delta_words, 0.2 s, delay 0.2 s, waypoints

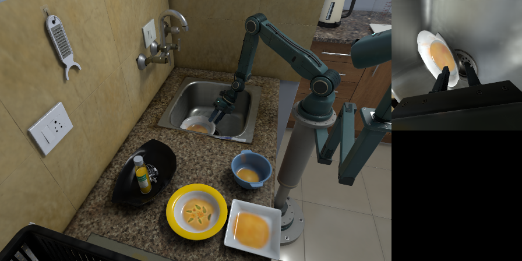R 74 858 997, -55 79 -28, 70 62 35, 37. Camera 1589, -2 68 73, 100 2 0

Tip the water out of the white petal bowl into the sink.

R left 11 down 16 near 6 tipaway 0
